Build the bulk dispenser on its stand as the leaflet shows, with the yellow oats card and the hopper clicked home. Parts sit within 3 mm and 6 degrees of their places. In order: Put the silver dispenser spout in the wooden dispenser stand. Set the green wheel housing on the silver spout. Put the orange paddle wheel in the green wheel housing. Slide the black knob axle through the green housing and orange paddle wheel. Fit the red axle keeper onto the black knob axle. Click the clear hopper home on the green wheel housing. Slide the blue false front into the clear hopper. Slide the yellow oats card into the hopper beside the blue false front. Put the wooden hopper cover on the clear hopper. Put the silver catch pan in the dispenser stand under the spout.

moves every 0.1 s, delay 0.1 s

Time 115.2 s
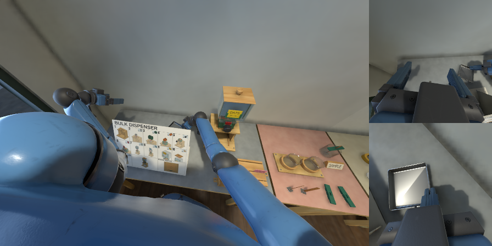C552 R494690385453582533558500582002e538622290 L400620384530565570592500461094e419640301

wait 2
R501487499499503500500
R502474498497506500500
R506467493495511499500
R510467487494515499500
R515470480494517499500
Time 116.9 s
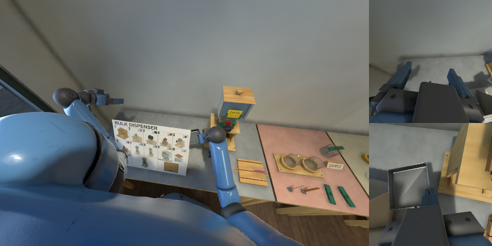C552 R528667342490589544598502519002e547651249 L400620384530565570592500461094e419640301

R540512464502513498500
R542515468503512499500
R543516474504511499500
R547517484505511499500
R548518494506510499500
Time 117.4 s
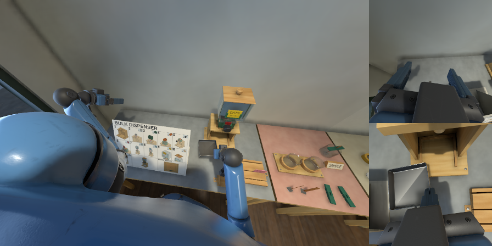C552 R550675325503587550600499496002e552656225 L400620384530565570592500461094e419640301

R543516506506507500500
R535512516505505500500
R523508519504503500500
R510505516
R503502509
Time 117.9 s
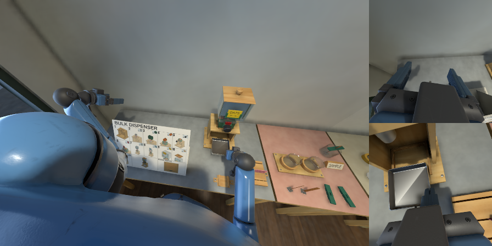C552 R569682330508582557599500485002e552656220 L400620384530565570592500461094e419640301

R500500503
hold
hold
R500500500
hold
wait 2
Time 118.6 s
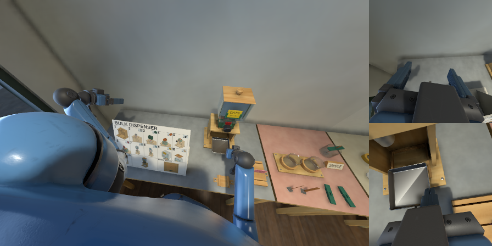C552 R569682332508582557599500486002e553656222 L400620384530565570592500461094e419640301

R501500511
R503501523501500500500
R503501528
R503501528
R503501524501500501500
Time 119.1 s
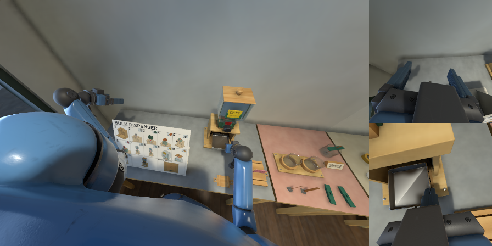C552 R571683342508581557599500485002e554655230 L400620384530565570592500461094e419640301

R503502518
R502504511
R501505507
R501505505
R501503505
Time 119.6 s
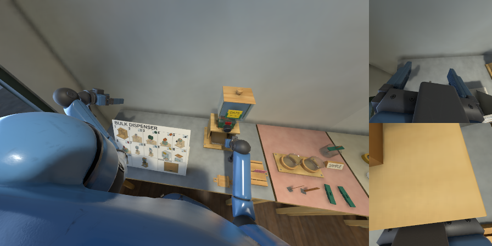C552 R572686350508581558599501485002e555654238 L400620384530565570592500461094e419640301

hold
R500500501
hold
hold
R500500500500500500511
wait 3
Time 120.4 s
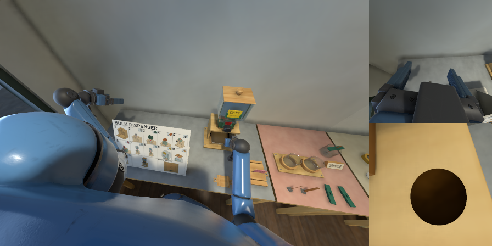C552 R572686351508581558599501485002e555654240 L400620384530565570592500461094e419640301

hold
hold
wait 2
R498490491 L485499496
R498480483500500500540 L468499492
R498476478501498499540 L458500489
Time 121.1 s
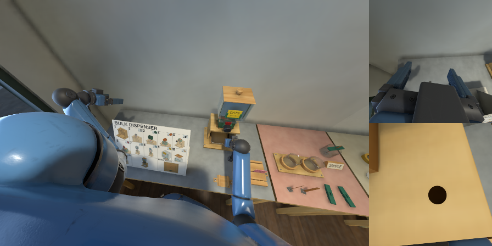C552 R572684349508581558599501485013e555654238 L397620383530565570592500461094e417639301

R500474476502496499540 L455500488
R508473472503493499540 L462499489
R517472469504490500540 L473499493
R522471468503490500540 L486499497
R524471469502490499540
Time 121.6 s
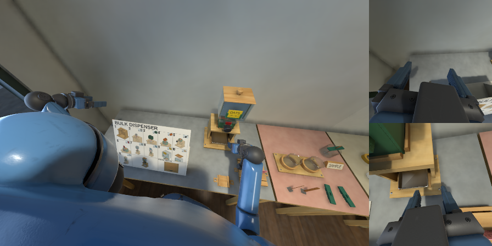C552 R575670335502578562600500496053e555656228 L377620378530565570592499461094e407634299

R525471469502489500530 L500500500
R524470470502490500500
R524469471501491500500
R523471473499492500500
R519477477499494500500
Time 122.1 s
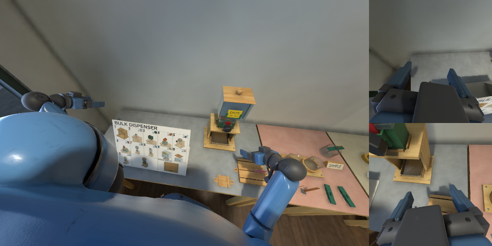C552 R588653318491576565599500515094e557656227 L375620378530565570592500461094e406634299

R514484483499496500500
R508491491
hold
hold
hold
